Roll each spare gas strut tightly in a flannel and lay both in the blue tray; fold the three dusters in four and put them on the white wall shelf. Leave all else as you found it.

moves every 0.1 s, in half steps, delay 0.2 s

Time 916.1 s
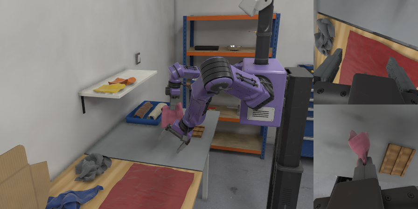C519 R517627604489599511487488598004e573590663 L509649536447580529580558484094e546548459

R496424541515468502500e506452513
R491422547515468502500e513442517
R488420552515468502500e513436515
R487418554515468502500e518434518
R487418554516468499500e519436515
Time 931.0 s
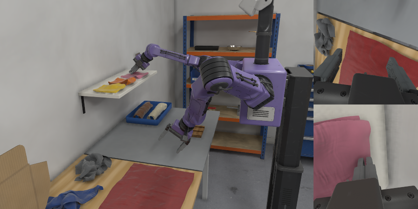C519 R454593687430568521435427520005e573577663 L509649536447580529580558484094e546548459

R503502518
R503498516
R506482513e498498499
R511464507
R513448502
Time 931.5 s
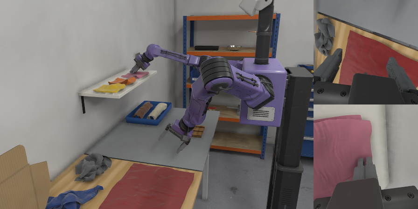C519 R454593690430568521435427520005e573577664 L509649536447580529580558484094e546548459

R518442499
R538446486501500504500
R560456476503500510500
R576464469504500513500e580536584
R586468466505500515500e583536575 Le500498500
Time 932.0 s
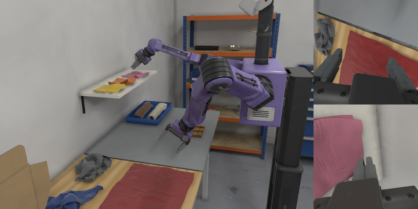C519 R458584690429568521435426520005e575574666 L509649536447580529580558484094e546548459

R587468463505498515500e580528564
R582468460504498513500e574514553
R558478470e554510534
R530490482501500504500e526504515
hold
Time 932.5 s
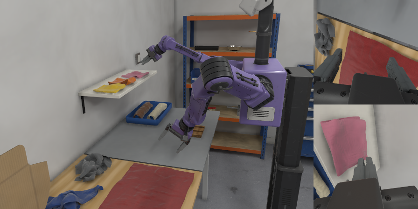C519 R474576684423559523444419517005e592581681 L509649536447580529580558484094e546548460

hold
hold
hold
R529504493500500500514
R557508487500500500528
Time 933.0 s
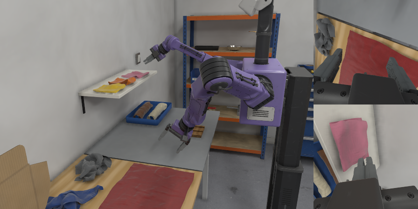C519 R478575681422557524445418517005e595581683 L509649536447580529580558484094e546548460

R580512482
R588514480500500500514e572506530
R588516480e578502529
R588522480499500498512e583490527
R585526478499500496500
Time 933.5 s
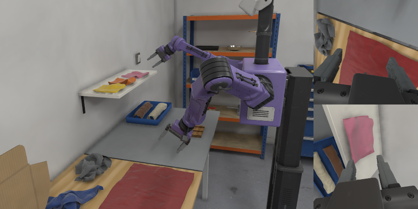C519 R489577679421557524446418517047e605582688 L509649536447580529580558484094e546548460

R587534478498500494512
R587540478498498492500
R588544480498498492512
R587544478497500490500
R587546478497500490512
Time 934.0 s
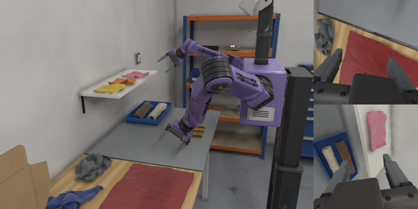C519 R507583674422558524444419517071e622580692 L509649536447580529580558484094e546548460

R587546476497500490500
R583544479498500492500
R560530484
R533516492497500497500
R510506497
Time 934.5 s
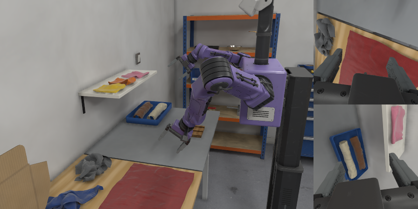C519 R525592670426563523440422518094e639578692 L509649536447580529580558484094e546548460

hold
hold
hold
R469488480501496502484
R437478458501492502468
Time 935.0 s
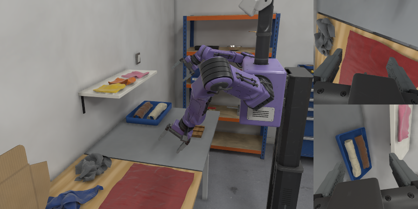C519 R529594669427564522439423519094e643577692 L509649536447580529580558484094e546548460

R411470441501490502500e376522506 Le499500498
R401468436501488502484
R401468436501488504500
R405464435501488504484
R407464434501488504500
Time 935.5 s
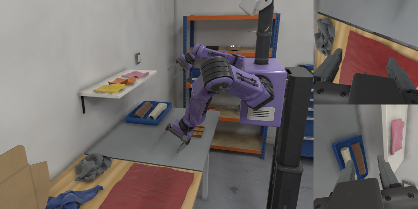C519 R517590661425564518438423516046e626580693 L509649536447580528580558484094e546548460

R407466434501488504493e391502466
R402472433501488504500e395500459
R402480433501490502494e398496452
R402482433500490500500e402494444
R404486433499490498493e404492437
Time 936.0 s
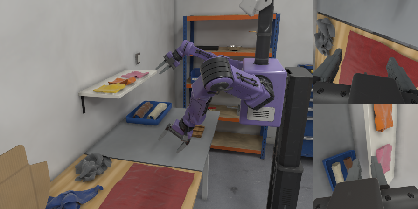C519 R497583647423562512439422510023e602581687 L509649536447580529579558484094e546548459

R404484433499490498500e408490432
R404486431499488498497e417484427
R402486432502488499500e419484420
R403488435502490499500e426482416
R413498449
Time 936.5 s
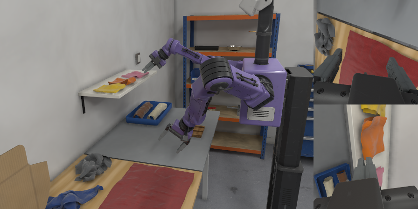C519 R476580633423564506436423506005e582579673 L509649536447580528579558484094e546548459

R426510462
R434520474
R440522481
R457526488
R475528495e493514485
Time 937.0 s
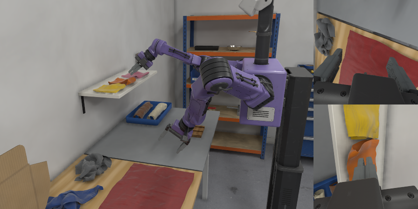C519 R458580622424565503435424502005e569576658 L509649536447580529580558484094e546548460

R490530501e499522498
R497532503
R499532502
R499532502
R498532501
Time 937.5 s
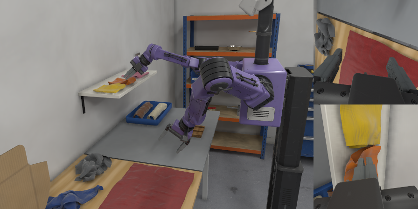C519 R452586621423564503436423502005e566578653 L509649536447580529580558484094e546548459

R498530501
R499522502
R501512502
hold
R500498500
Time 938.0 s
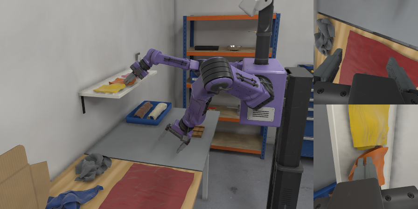C519 R452593621423564503436423502005e567580654 L509649536447580529580558484094e546548459

R502490499
R502478499
R504470499
R504466501e499490498
R504466499e496490493
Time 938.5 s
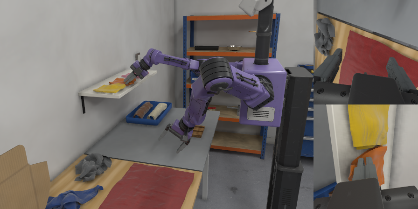C519 R452591621423564503436423502005e567580654 L509649536447580529580558484094e546548459

R506468500
R528472502
R554474505499502502500
R574478509499504504500e534506559
R583478510499506504500e539506559
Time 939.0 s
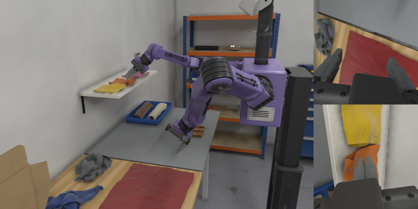C519 R455585621423564503436423502005e567577654 L509649536447580529580558484094e546548459

R583480510501506504500e540506555
R578482508501506502500e535500546
R556490504
hold
hold
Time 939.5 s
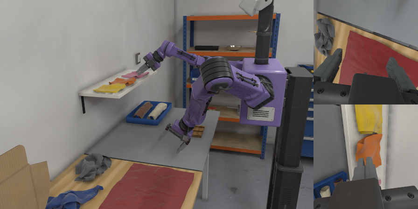C519 R471580623421561506439421505005e575578666 L509649536447580529580558484094e546548459

hold
hold
hold
R531504512500504500514
R561508521499506498528
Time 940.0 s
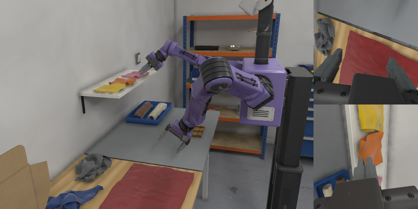C519 R473580623422562506438421505005e577578668 L509649536447580529580558484094e546548459

R585514533499508498500e554506553
R594516534499508496514e561506555
R595518536499508496500e563508550
R595520536500508494516e565504547
R593526539500510492500e568502544
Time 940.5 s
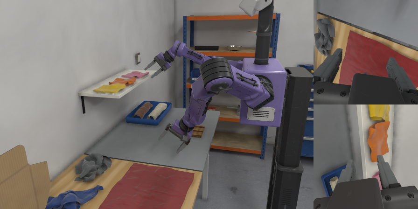C519 R487582628422562510438422508047e584579676 L509649536447580529580558484094e546548459

R596530540500514492516e572500543
R596536542497516490500e575500540
R597538544497516490515e578502537
R597540544497516490500
R592538541500516492500
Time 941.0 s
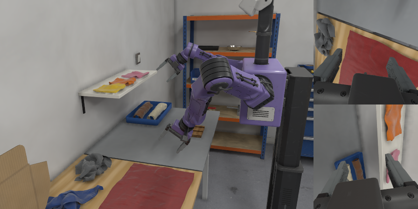C519 R507588636426566515436425514092e599579685 L509649536447580529580558484094e546548459

R565528528
R536516516501506496500
R512508505499502496500
hold
hold
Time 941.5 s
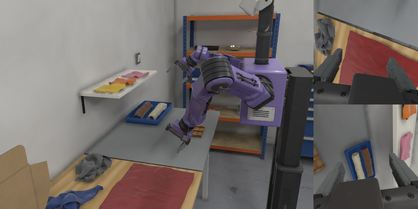C519 R521594642430569521434427520094e613579691 L509649536447580529579559484094e546548459

hold
hold
hold
hold
hold
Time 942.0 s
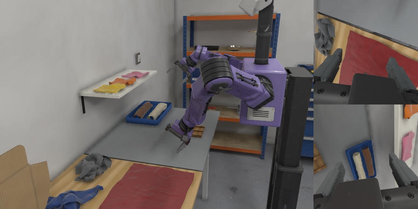C519 R521594642431569521434428520094e613579691 L509649536447580529580558484094e546548459

hold
hold
hold
hold
hold
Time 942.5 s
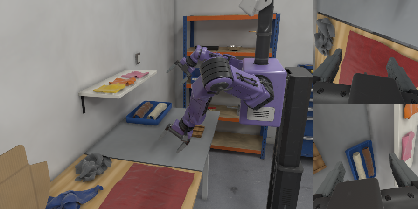C519 R521594642431570521434428520094e613579691 L509649536447580529580558484094e546548459

hold
hold
hold
hold
hold
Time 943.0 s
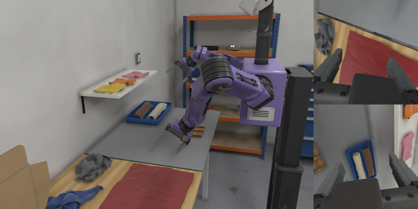C519 R521594642431570521434428520094e613579691 L509649536447580529580558484094e546548459

done
